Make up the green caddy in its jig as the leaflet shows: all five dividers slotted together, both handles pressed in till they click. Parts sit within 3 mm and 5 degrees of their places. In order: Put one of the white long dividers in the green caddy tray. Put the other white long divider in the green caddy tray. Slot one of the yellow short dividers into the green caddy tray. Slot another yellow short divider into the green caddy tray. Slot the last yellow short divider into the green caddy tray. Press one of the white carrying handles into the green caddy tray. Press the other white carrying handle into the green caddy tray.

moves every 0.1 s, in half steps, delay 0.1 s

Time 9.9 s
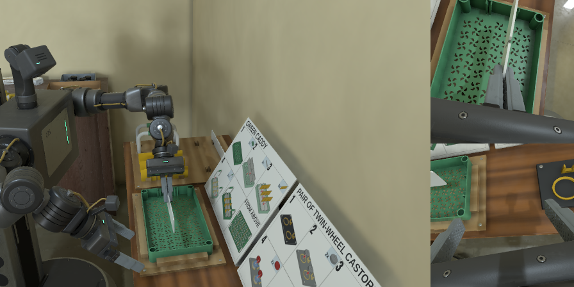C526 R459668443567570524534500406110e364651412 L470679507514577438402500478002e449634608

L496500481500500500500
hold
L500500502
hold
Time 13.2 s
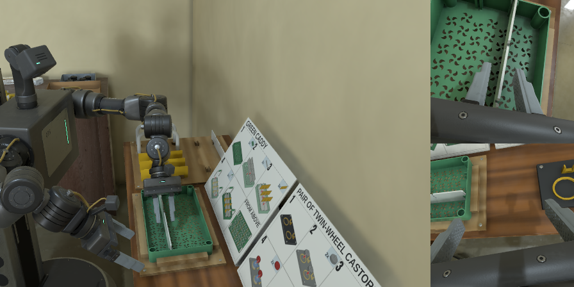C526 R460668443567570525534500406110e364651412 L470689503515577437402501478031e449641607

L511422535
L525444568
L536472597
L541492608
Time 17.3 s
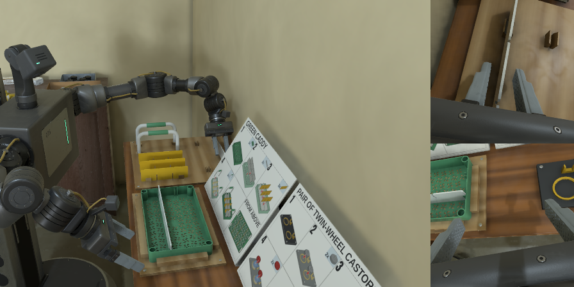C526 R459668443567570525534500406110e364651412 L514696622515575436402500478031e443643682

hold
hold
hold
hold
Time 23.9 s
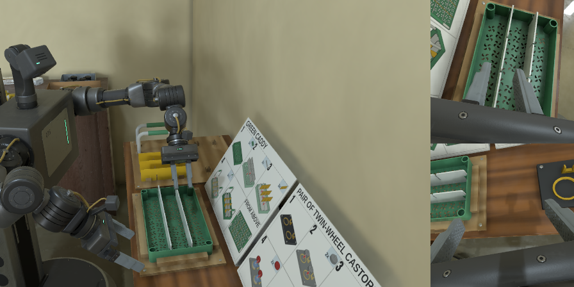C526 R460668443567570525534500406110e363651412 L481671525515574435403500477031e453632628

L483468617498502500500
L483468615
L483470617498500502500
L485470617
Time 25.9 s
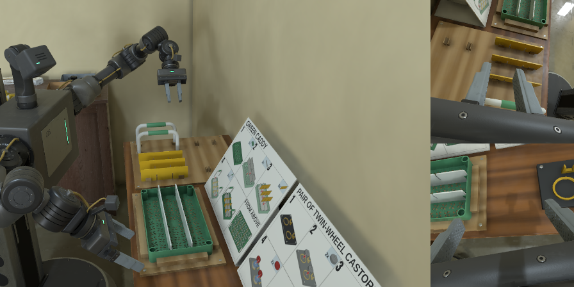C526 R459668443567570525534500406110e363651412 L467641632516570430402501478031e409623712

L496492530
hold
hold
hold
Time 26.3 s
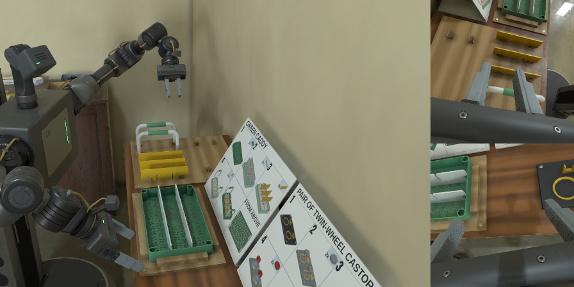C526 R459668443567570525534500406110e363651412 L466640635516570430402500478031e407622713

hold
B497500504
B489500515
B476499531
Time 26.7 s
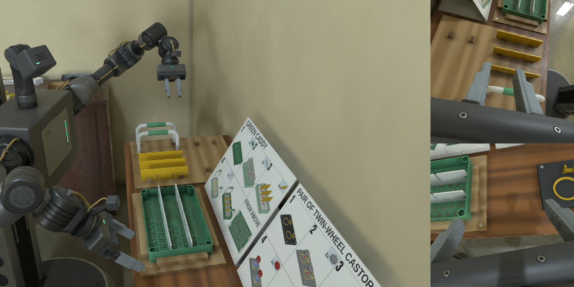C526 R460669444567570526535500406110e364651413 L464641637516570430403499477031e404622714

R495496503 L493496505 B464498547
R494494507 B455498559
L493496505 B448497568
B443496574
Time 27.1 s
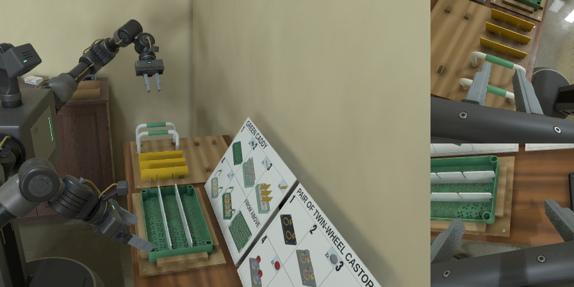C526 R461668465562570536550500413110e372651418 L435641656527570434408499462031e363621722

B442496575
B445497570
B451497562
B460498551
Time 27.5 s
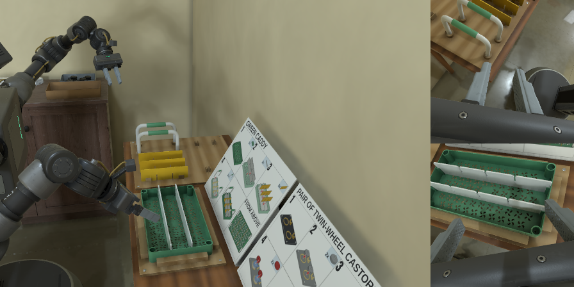C526 R457668494553570549568500426110e380651427 L389640674542570441418500442031e310622723

L506504499500500500500 B470499538
R502502498 L504502499 B484499520
R503502496 L506502499
hold
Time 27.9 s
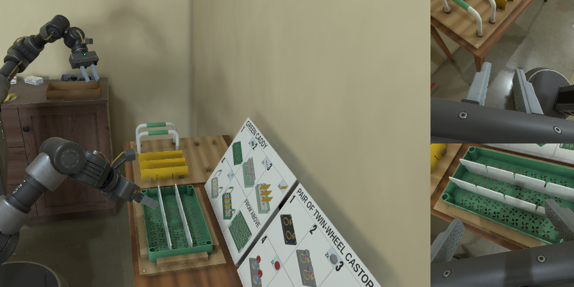C526 R455668500550570551571500430110e382651430 L377640676545569444422500438031e291622721

L506502499
hold
hold
L500500500
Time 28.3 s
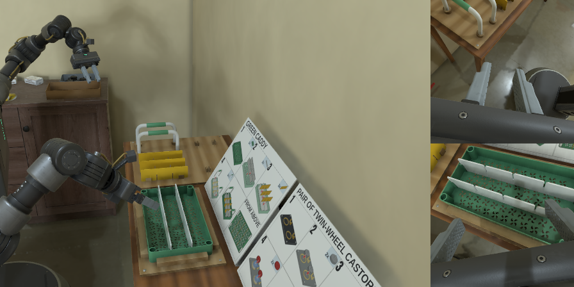C526 R455668499550570551571500430110e382651430 L378640676545570444422500438031e291622721

hold
hold
hold
hold
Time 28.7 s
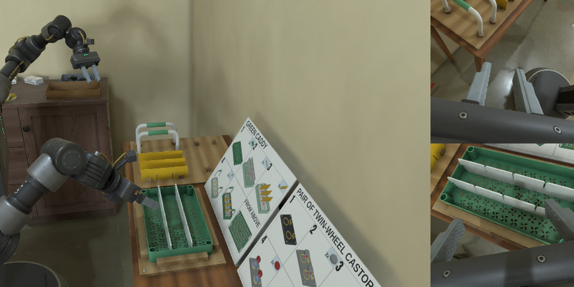C526 R455668499550570551571500430110e382651430 L378640676545570444422500438031e291622721

R501502516500504500460
R505506536500508502460e527506518
R507510567500512502460e554506535
R511512588497516504500e571498551
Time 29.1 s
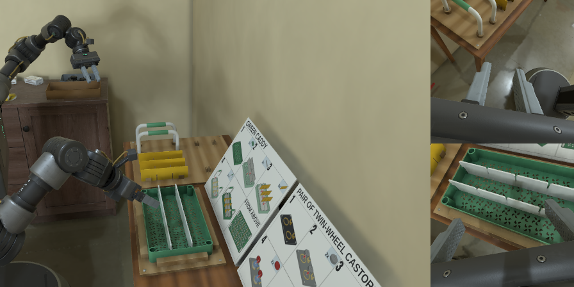C526 R456669505552570549568501427110e386652433 L378640676545570444422500438031e291621721

R511514608497520504500e582486568 Le498502500
R512514615497522504500e585464576 Le498502500
R511514617497524504500e579448581
R510516614497524504460e578438597
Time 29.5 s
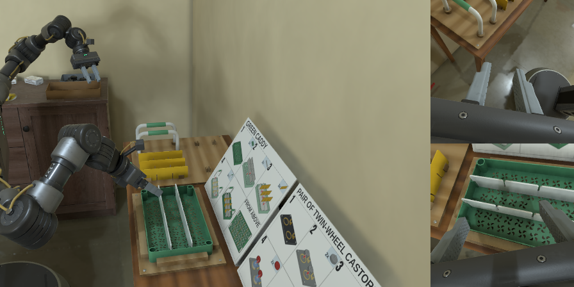C526 R458672526556572540558501418081e402646447 L378640676545570444422500438031e291622721

R512516615497524504460e574434607
R511518617497522504460e566430615
R511516617497522504500e560428628
R509518616497524504500e548424634
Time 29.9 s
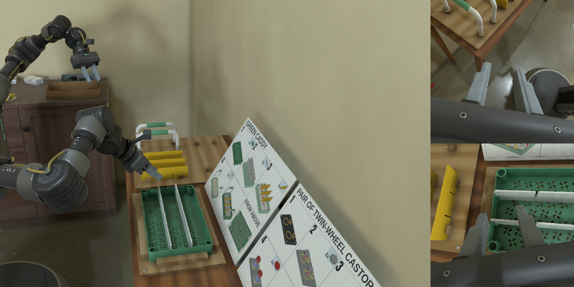C526 R461675548560574530545501411027e415634469 L378640676545570444422500438031e291622721

R509516616497524504500e536420646
R510516614497524504500e521418649
R508514612499522504500e506420650
R508514604500520502500e493428644
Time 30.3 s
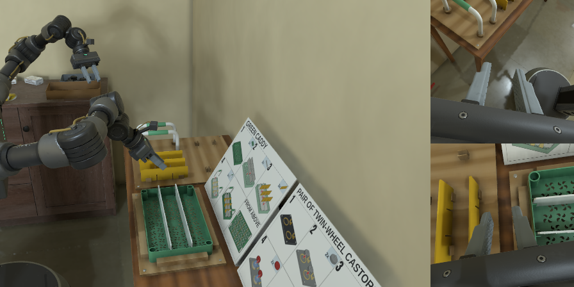C526 R463679572562576519529500404027e420619497 L378640676545570444422500438031e291622721

R506512581500516502500e486444618
R505508558500512502500e485460587
R502504529500506502500
hold
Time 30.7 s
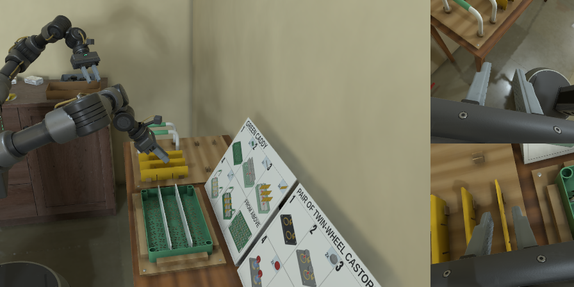C526 R464680582562577514522500402027e418610515 L378641676545570444422500438031e291622721

hold
hold
hold
R500516502e499498504
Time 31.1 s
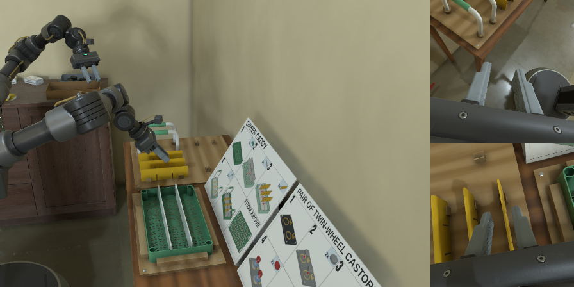C526 R464680582562577514522500402027e418610515 L378640676545570444422500438031e291622721

R500532500e498498510
R500552500e504510511
R498560500
R498560500
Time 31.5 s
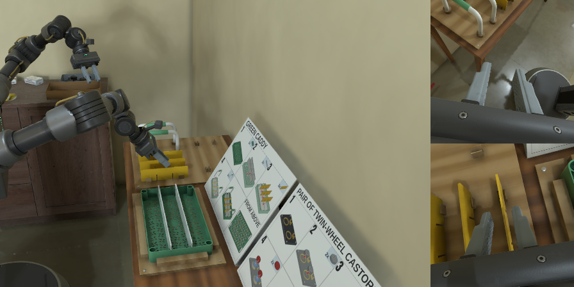C526 R464688582562577514522500402027e418612517 L378640676545570444422500438031e291622721

R500550500
R500528500
hold
R500500500
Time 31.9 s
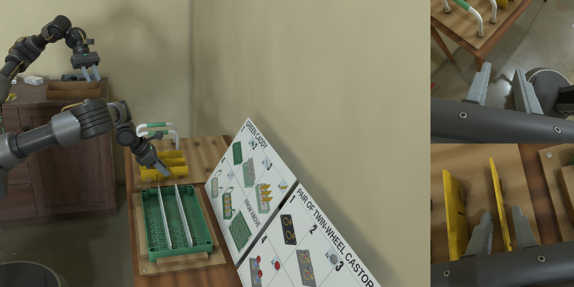C526 R464695582562577514522500402027e420616517 L378640676545570444422500438031e291622721

hold
hold
R500500498500500500473
hold
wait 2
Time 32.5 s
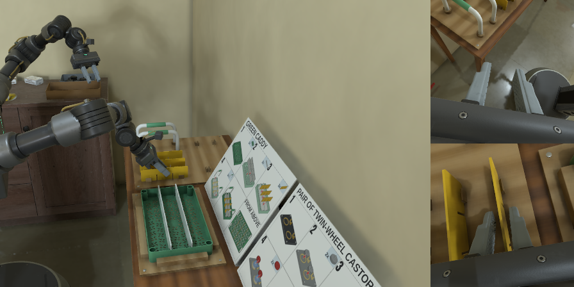C526 R464695582562577514522500402003e420616517 L378640676545570444422500438031e291622721

hold
hold
R500490500
R500472500
R501446496
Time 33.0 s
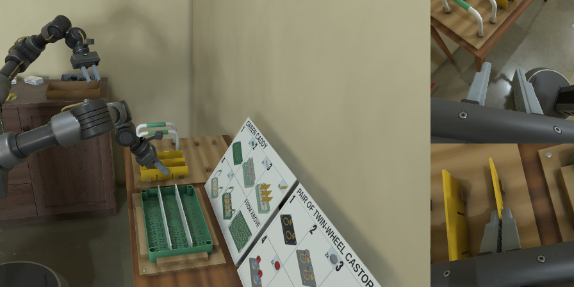C526 R464694582562577514522500402002e420615517 L378640676545570444422500438031e291622721

R502420490
R507418467
R514436431e483464423
R523466398e486484395
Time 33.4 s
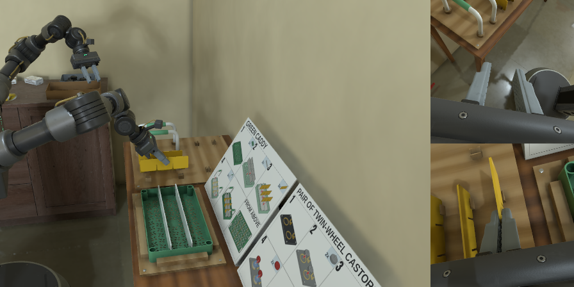C526 R465679576562577514522500402002e416608509 L378640676545569444422500438031e291622721

R526486383e487500381
R527498375e486516377
R525502375e482524376
R525502376e475528379
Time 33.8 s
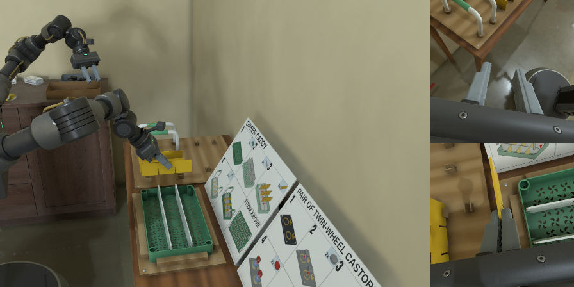C526 R469678556562577514522500402002e414609486 L378640676545570444422500438031e291622721

R527502377500500500500e470530386
R527502377
R527500377
R525500376
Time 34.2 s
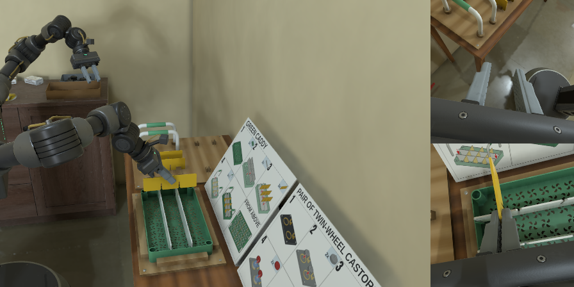C526 R474678533562577514522500403002e407616465 L378640676545570444422500438031e291622721

R525500376
R527500377e453538419
R526502381e455536430
R523502398e462530445
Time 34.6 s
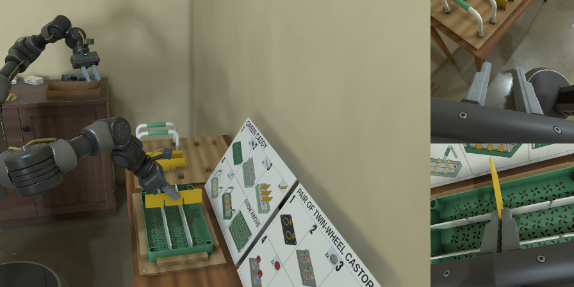C526 R479678510562577514522500403002e399623450 L378640676545570444422500438031e291622721

R516500422e471526460
R509500453e484514478
R504498478
hold
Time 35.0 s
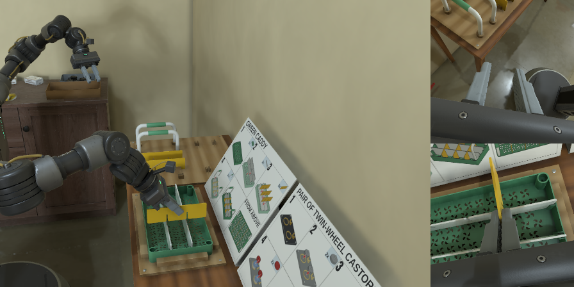C526 R482678496562577514522500403002e395627444 L378640676545570444422500438031e291622721

hold
hold
R498512502
R498524502
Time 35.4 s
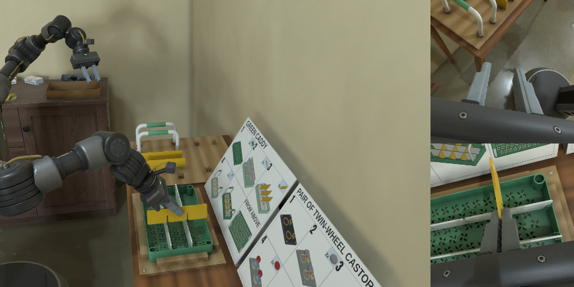C526 R482679496562577514522500402002e395627444 L378640676545570444422500438031e291622721

R498532500
R500530500
R498528500
R498528500
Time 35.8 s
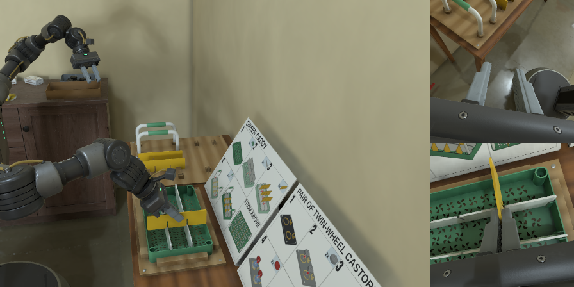C526 R482684496562577514522500402002e395630443 L378640676545570444422500438031e291622721

R498528500
R500528500
R500528500
R500528500
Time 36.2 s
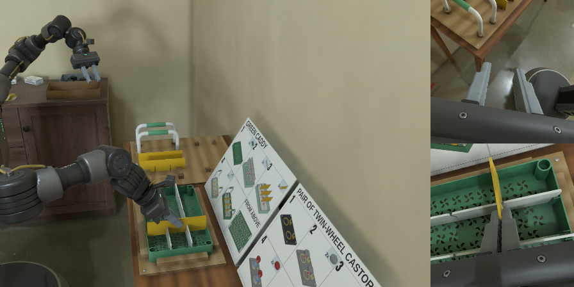C526 R482691496562577514522500402002e395632443 L378640676545570444422500438031e291622721

R500526500
R500524500
R500516500
R500506500
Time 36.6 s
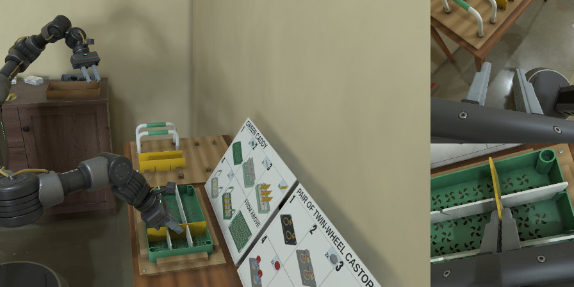C526 R482694496562577514522500402002e396634443 L378640676545570444422500438031e291622721

hold
hold
R500502500502500500525
hold
R500500500
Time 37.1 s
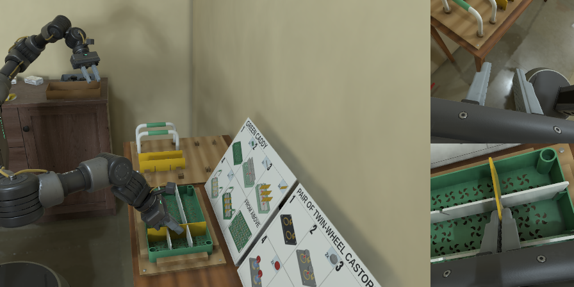C526 R482694496562577515522501402012e396634443 L378640676545570444422500438031e291622721

R500494500
R498480500
R500464500
R499438506e497470505
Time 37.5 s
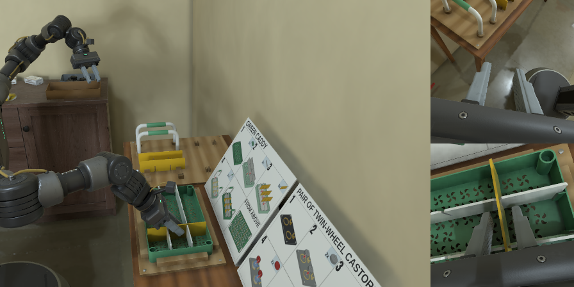C526 R482691496562577515522501403027e395633443 L378640676545570444422500438031e291622721

R497422516e501458515
R490432549
R484460580
R479484606
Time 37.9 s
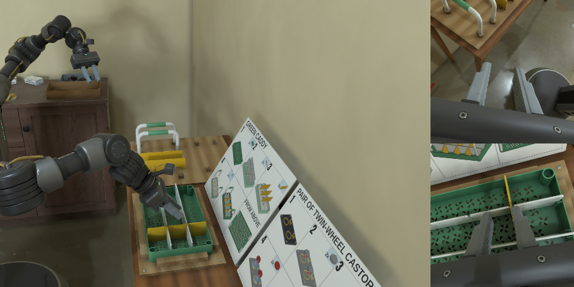C526 R480679504562577515522501402027e398625447 L378640676545570444422500438031e291622721

R477496614
R474500617e545458579
R474502617e544456586
R474502617
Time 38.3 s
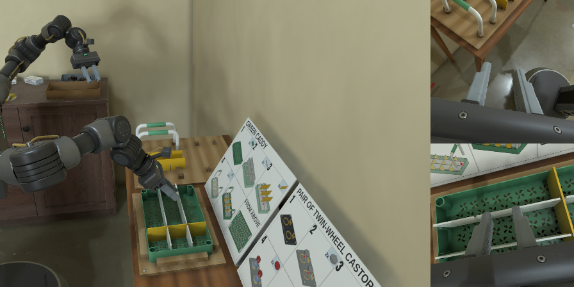C526 R475679528562577515522501402027e406618461 L378640676545570444422500438031e291622721

R474502617
R475502615
R477502614
R477500616e525470611
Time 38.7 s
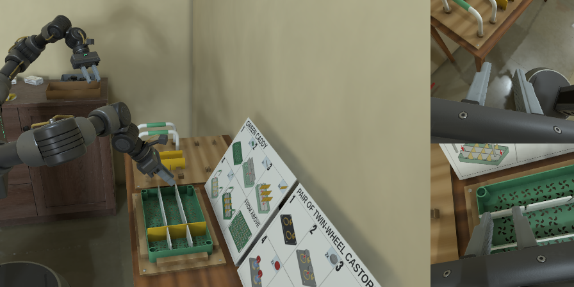C526 R471679550562577515522501402027e413612480 L378640676545570444422500438031e291622721

R474500617
R475500615498500500500
R475502613
R475502613
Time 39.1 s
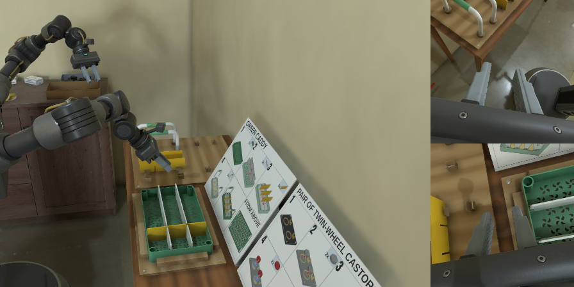C526 R466680569562577514522500402027e416608502 L378640676545570444422500438031e291622721

R475502615
R476500611e492494611
R477500602e488496602
R484500580e486498579
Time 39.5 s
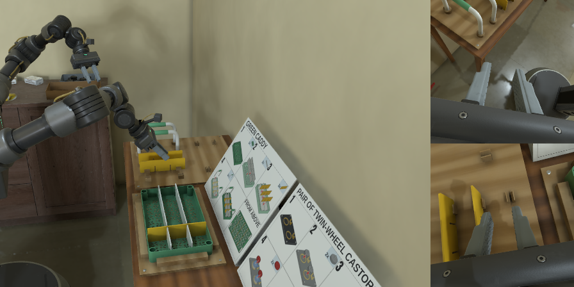C526 R462680590562577514522500402027e415607523 L378640676545570444422500438031e291622721

R486500558
R494500529
hold
hold
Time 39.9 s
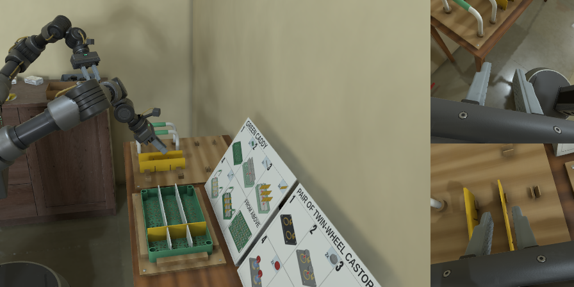C526 R460680598562577514522500402027e414607531 L378640676545570444422500438031e291622721

R500500498
hold
R500508500
R500524500
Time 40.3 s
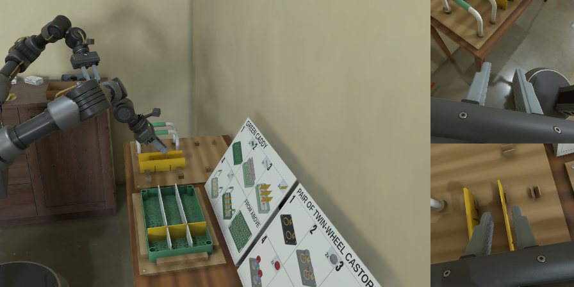C526 R460681598562577514522500402027e414608531 L378640676545570444422500438031e291622721

R500544498
R500558498
R500560500
R498554500
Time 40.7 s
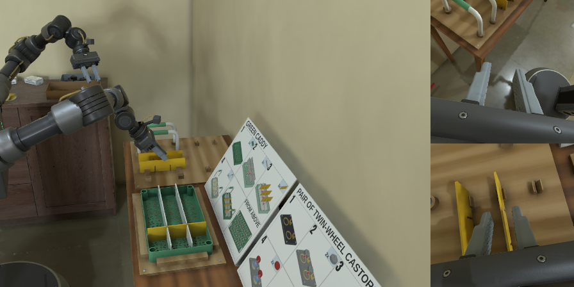C526 R461690598562577514522500402027e416613532 L378640676545570444422500438031e291622721

R498540500
hold
R500506500
hold
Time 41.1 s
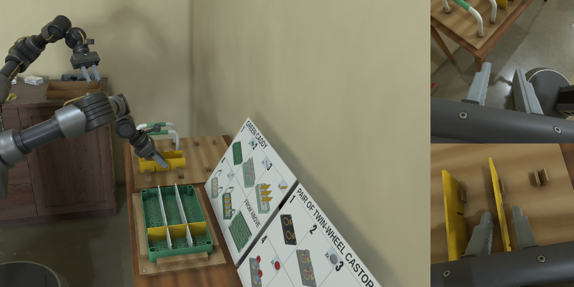C526 R460695598562577514522500402027e418617533 L378640676545570444422500438031e291622721

hold
R500500500500500500473
hold
hold
hold
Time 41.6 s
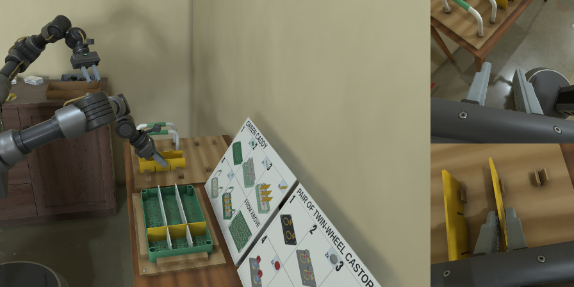C526 R460695598562577514522500402002e418617533 L378640676545570444422500438031e291622721

hold
hold
R500490500
R500472500
R501446496
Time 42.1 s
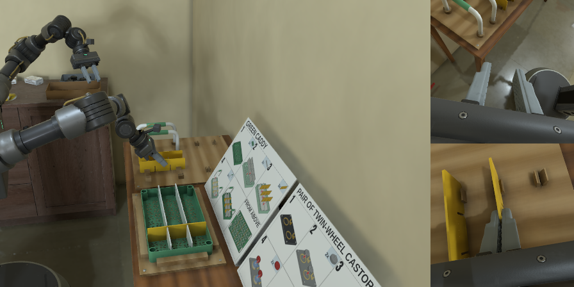C526 R460694598562577514522500402002e417616533 L378640676545570444422500438031e291622721

R500424490e484450480
R506418469e484446460
R513434437e492456429
R521462406e502478400
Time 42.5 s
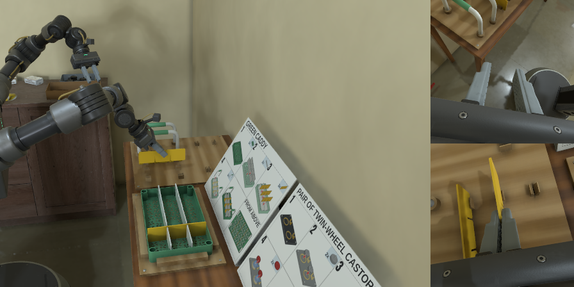C526 R461681594563577514522500402002e415607526 L378640676545569444422500438031e291622721

R525484387e507492385
R526498379500500500500e506504377
R525502378e501510376
R525502378e494514378
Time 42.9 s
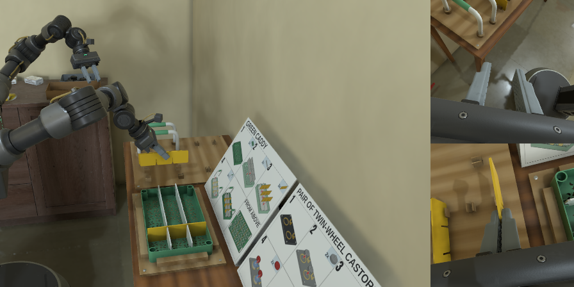C526 R466678573563577515522500403002e416607503 L378640676545570444422500438031e291622721

R525502378e488518379
R525500378e481522380
R526500379e475528383
R525502378e470530388
